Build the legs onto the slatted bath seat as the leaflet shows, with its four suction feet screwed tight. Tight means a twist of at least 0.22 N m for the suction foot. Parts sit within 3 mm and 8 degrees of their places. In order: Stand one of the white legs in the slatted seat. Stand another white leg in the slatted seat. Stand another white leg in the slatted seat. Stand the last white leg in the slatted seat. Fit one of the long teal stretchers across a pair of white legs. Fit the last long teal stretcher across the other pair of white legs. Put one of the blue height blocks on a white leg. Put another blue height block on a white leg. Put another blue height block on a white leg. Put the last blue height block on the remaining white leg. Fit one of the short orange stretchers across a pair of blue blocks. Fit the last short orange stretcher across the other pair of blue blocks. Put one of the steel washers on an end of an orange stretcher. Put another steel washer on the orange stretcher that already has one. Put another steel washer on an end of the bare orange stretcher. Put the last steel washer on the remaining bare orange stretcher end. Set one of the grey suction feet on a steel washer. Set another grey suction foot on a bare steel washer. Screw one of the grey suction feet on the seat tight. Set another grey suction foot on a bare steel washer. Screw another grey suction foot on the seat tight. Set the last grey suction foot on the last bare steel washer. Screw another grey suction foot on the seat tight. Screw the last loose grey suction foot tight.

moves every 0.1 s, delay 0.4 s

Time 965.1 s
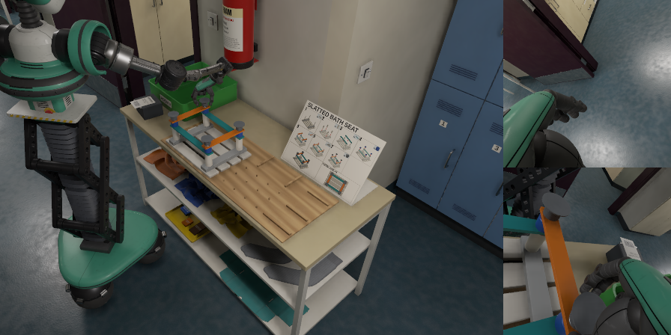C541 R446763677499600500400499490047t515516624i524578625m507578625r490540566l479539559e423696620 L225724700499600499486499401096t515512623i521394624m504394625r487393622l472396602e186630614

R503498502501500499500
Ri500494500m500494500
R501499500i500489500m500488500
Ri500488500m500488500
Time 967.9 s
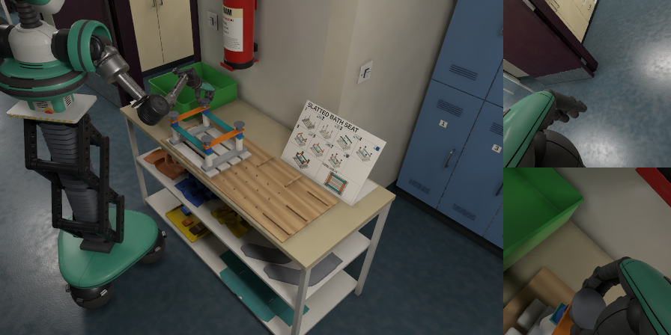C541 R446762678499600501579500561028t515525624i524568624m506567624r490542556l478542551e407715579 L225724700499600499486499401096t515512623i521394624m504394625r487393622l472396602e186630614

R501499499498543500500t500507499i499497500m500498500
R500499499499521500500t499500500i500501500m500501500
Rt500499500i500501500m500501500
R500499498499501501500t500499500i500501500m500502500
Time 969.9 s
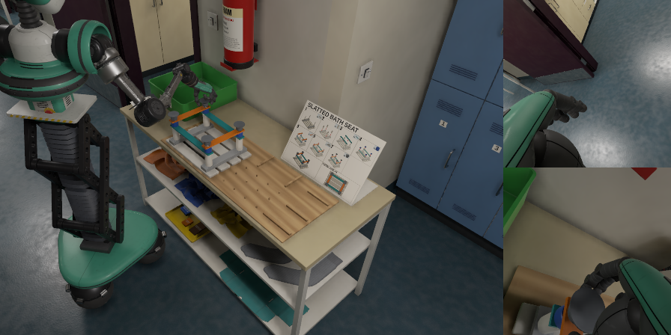C541 R447762677500600500586500551047t515516624i524578625m506578625r490540565l479539559e404718584 L225724700499600499486499401096t515512623i521394624m504394625r487393622l472396602e186630614

R500499500501454501500e522473511
R501499500501454501500
R500499501501453501500
R501499501501450501500
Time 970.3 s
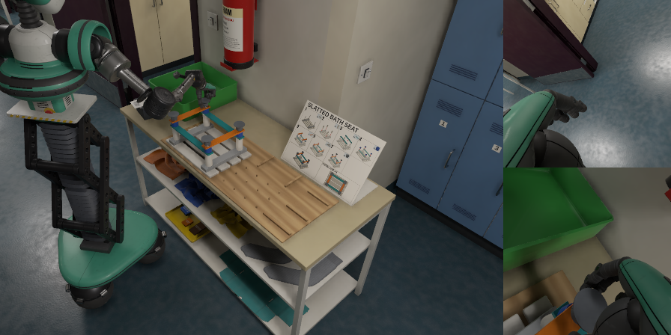C541 R446763678500600499529501596047t515516624i524578625m506578625r490540566l479539559e417702574 L225724700499600499486499401096t515512623i521394624m504394625r487393622l472396602e186630614

R501499501501448501500
R501498501501446501500
R500498500500445501500
R500498500500445501500
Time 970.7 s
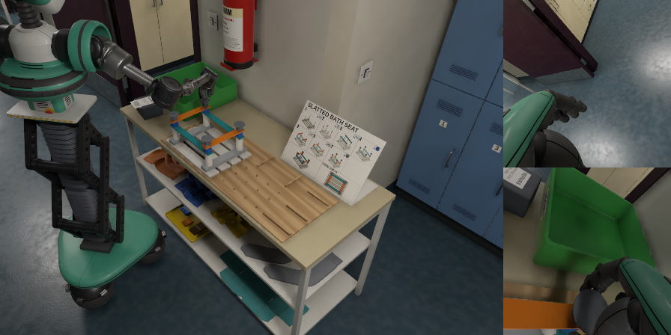C541 R446763677500600499456501590047t515516624i524578625m506578625r490540566l479539559e425695584 L225724700499600499486499401096t515512623i521394624m504394625r487393622l472396602e186630614

R500498500500448500500
R499498500499465500500
R499498500499485500500
hold
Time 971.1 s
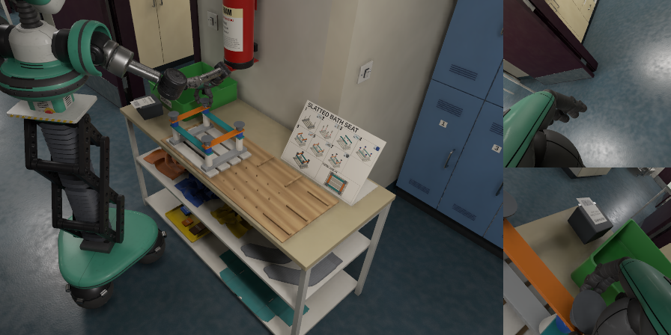C541 R447763677500600501406500535047t515516624i524578625m506578625r490540566l479539559e425697606 L225724700499600499486499401096t515512623i521394624m504394625r487393622l472396602e186630614

hold
hold
hold
R501500501
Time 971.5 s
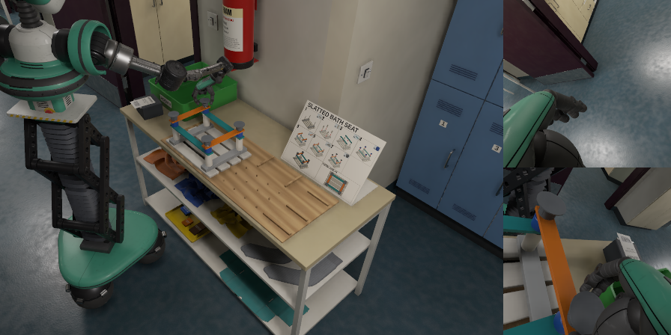C541 R446762678500600501400500504047t515516624i524578625m506578625r490540566l479539559e424696616 L225724700499600499486499401096t515512623i521394624m504394625r487393622l472396602e186630614

R502500500t500503500i500498500m500498500
Rt500508500i500492500m500492500
Rt500512500i500489500m500489500
R500500500t500504500i500495501m500495501
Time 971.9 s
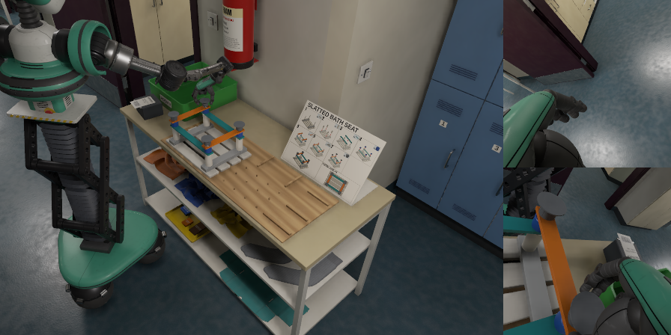C541 R447762678500600501400500504047t515516624i524578625m506578625r490540566l479539559e424696616 L225724700499600499486499401096t515512623i521394624m504394625r487393622l472396602e186630614

Rt501503499i499503500m500502500r500500499
Rt501510497i499500499m500501498r500500497l500501498
Rt502518495i499495498m500496497l501500497
Rr500500497l501501497
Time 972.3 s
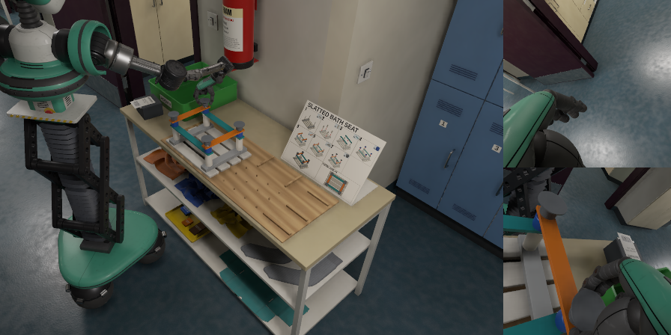C541 R447762677500600501400500504033t514522625i524570625m506569625r490540566l479539559e424696617 L225724700499600499486499401096t515512623i521394624m504394625r487393622l472396602e186630614

R498499500500503500500t502518496i499492499m500494499r500500497l501501498
R498499500500522500500r500500497l500500498
R498499500500543499500r500500497l500500498
R498499500500555499500r500500497l500500498
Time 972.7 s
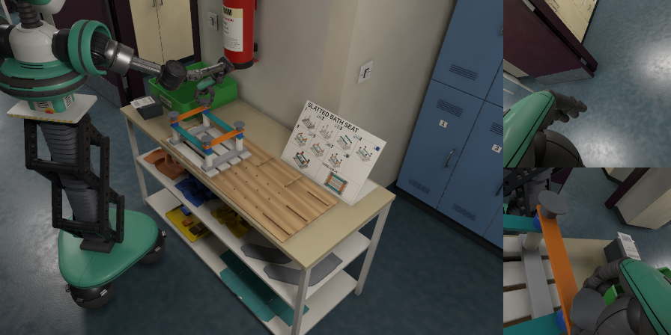C541 R448763677500600500400500504030t515525623i523570624m506569623r490540563l479539557e424696617 L225724700499600499486499401096t515512623i521394624m504394625r487393622l472396602e186630614

R499499501500557500500l500501498
R499499502501557500500t501517496r500501498l500501498
R500499502500558499500
R500499501500555499500
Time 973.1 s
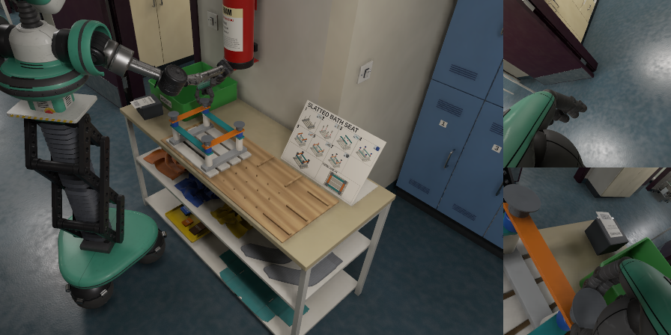C541 R447763677501600500409501542028t515525623i523569625m506568624r490540560l479540554e425697608 L225724700499600499486499401096t515512623i521394624m504394625r487393622l472396602e186630614

R499500502501550500500r500501499l500501499e492500469
R499500502501546500500e480523478
R500500502500546500500e473535486
R501500502499548500500m500495499r499501499
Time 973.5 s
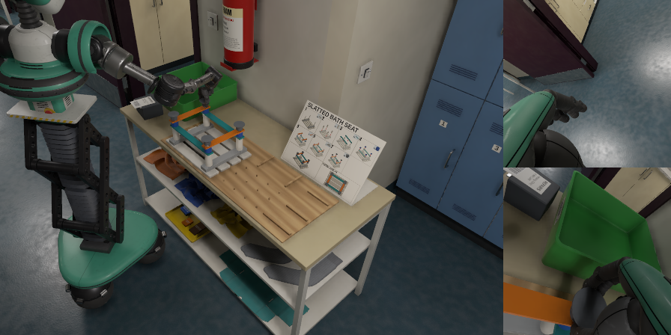C541 R447763677500600499467501594028t516526623i523570625m506568624r490541557l478541552e426694584 L225724699499600499486499401096t515512623i521394624m504394625r487393622l472396602e186630614

R501500502499552500500
R502500501499556500500
R502500501499558499500
R503499501499559499500
